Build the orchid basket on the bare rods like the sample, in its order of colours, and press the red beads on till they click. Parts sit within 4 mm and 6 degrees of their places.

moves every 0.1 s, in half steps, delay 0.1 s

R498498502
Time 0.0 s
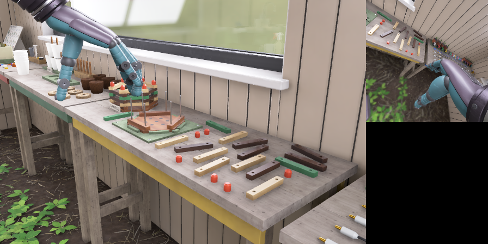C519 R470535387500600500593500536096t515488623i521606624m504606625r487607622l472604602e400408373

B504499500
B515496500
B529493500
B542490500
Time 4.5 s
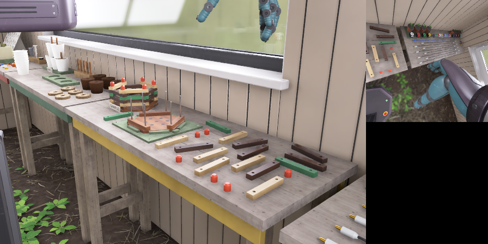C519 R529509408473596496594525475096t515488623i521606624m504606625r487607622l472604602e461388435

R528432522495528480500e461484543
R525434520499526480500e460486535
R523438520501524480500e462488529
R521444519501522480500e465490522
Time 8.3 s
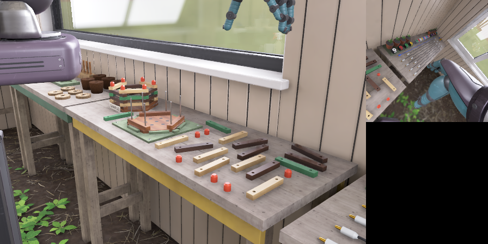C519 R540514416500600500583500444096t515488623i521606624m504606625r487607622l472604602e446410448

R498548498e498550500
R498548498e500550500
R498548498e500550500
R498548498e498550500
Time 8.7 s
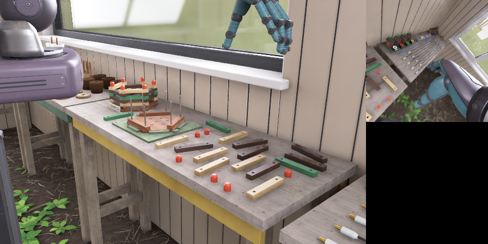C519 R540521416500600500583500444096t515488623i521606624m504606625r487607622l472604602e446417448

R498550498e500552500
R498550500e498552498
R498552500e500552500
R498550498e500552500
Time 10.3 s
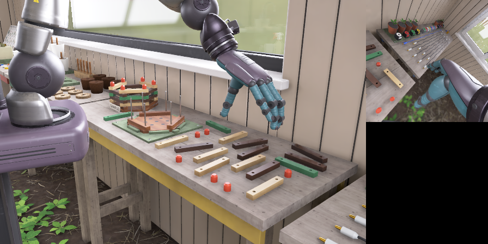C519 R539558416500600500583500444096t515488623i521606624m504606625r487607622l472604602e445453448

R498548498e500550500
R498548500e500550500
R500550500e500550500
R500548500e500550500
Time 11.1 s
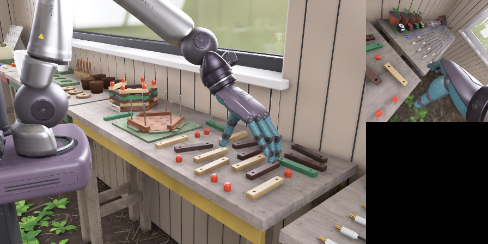C519 R539575416500600500583500444096t515488623i521606624m504606625r487607622l472604602e445471448

R498544498e496550498
R498536500e492546497
R500526500e494536498
R500518500e498524498
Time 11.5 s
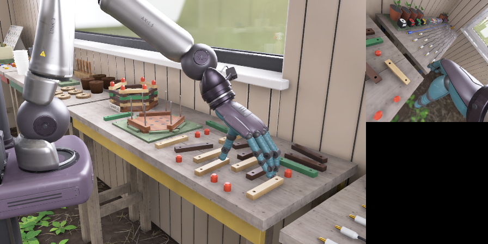C519 R539583416500600500583500444096t515488623i521606624m504606625r487607622l472604602e445480447

R500510498e500512500
hold
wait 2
R498504500
R498512500e500512500
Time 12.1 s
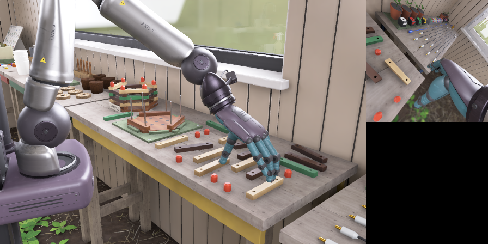C519 R540585416500600500583500444096t515488623i521606624m504606625r487607622l472604602e444483447

R498520500e500520500
R498518498e500520500
Re500510500
hold
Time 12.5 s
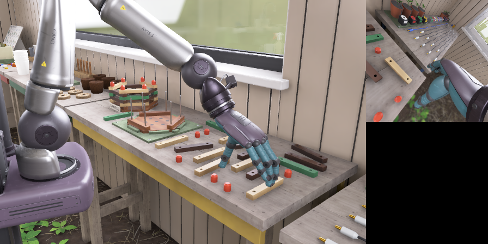C519 R539587416500600500583500444096t515488623i521606624m504606625r487607622l472604602e444485447

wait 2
Rr500499500
Ri501500500m501500500r500480501l501492504
Ri502500500m502500500r501448487l503463506
Ri502500500r502438457l507439486
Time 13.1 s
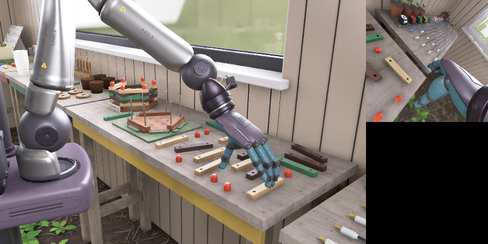C519 R539588416500600500583500444096t515488623i521606624m504606625r487601622l472603603e444486447

Rr502459447l506447460
Rl504474456
Rr501499488l500497474
Rr500500498l500500492
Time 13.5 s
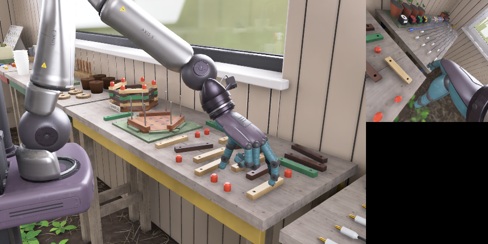C519 R539588416500600500583500444096t515488623i523606624m506606625r490540571l479538571e444486447

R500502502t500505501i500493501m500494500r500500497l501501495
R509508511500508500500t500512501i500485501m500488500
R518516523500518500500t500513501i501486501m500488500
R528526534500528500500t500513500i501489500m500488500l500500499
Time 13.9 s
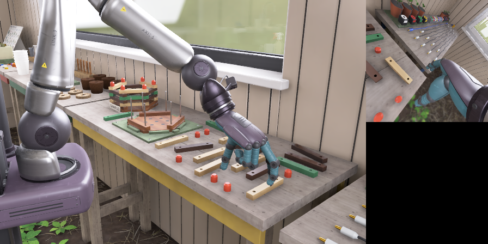C519 R540588417500600500582500443090t515493624i523597626m506600625r490540567l479539561e445486448

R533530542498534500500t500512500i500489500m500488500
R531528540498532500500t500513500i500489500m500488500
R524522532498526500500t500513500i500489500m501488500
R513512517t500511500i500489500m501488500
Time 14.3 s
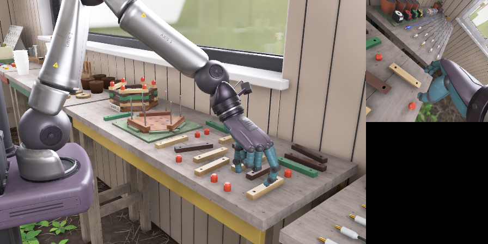C519 R545593423500600500571500429058t515510624i524582626m506584625r490540566l479539560e454490459

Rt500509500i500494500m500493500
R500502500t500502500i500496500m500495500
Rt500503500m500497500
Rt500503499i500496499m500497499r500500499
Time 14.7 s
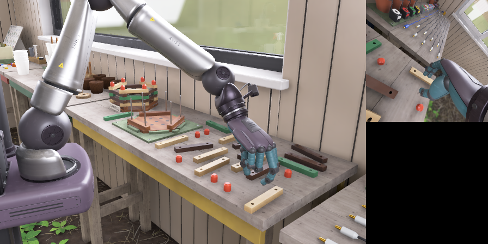C519 R547595426500600499566500425037t515521624i524572626m506573625r490540566l479539560e456493462

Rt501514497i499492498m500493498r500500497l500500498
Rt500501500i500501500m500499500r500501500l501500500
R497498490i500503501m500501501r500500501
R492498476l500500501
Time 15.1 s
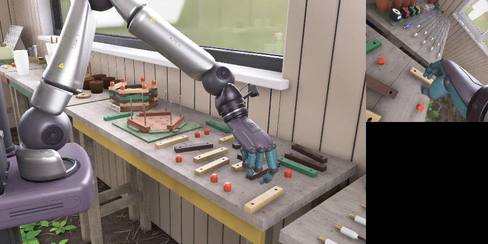C519 R547595426500600499566500425023t516529623i523567624m506568624r490540565l479539559e456493462

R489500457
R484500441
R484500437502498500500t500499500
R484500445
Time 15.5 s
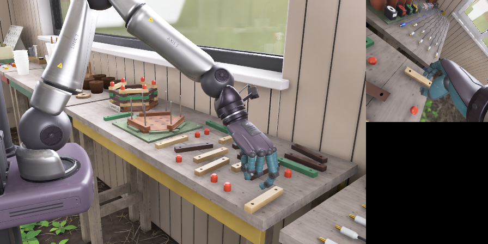C519 R546595420500600499566500425032t515524624i524571626m506570625r490540566l478539560e457492460

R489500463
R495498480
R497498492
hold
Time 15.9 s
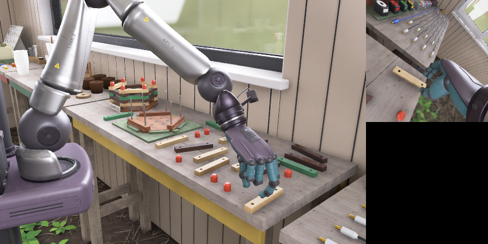C519 R544595412500600500567500425033t515523624i524571626m506570625r490540566l478539560e457491456

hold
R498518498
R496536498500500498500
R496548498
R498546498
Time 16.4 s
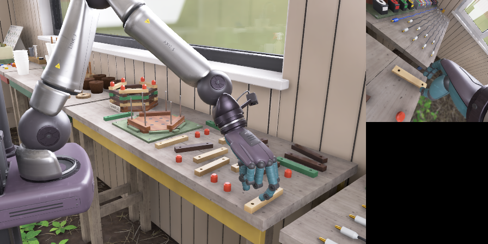C519 R544598412500600500567500425033t515523624i524571626m506570625r490540566l478539560e458492456

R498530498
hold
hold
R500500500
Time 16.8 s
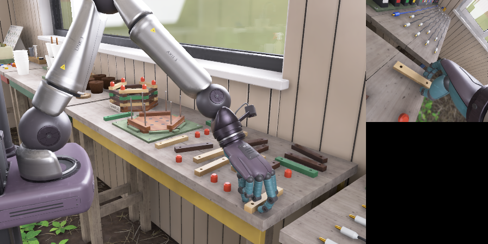C519 R544604412500600500567500425033t515523624i524571626m506570625r490540566l478539560e462494458

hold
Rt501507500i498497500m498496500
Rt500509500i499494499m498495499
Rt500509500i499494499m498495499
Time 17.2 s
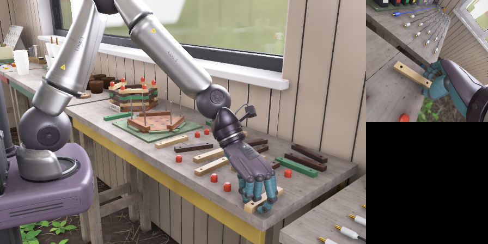C519 R544604412500600500567500425028t515526624i522569626m505568625r490540566l478539560e463494459

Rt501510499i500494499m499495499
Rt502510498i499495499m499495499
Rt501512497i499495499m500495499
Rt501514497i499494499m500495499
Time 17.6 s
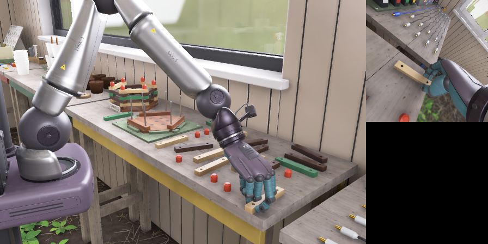C519 R544604412500600500567500425016t516533624i522564625m504564625r490540566l478539560e463494459

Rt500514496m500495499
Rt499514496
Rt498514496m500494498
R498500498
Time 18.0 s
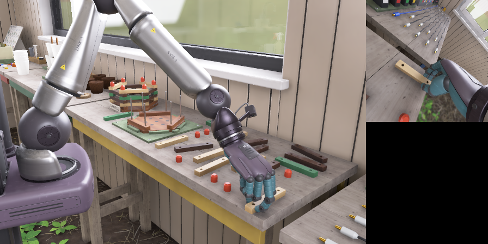C519 R544604412501600500567500425015t515534625i522565626m503564625r490540566l478539560e462494459

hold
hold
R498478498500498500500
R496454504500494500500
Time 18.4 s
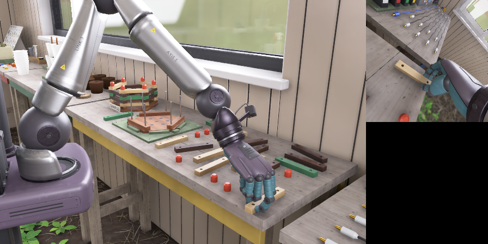C519 R544604412500600500567500425015t515534625i522565626m503565625r490540566l478539560e462494459

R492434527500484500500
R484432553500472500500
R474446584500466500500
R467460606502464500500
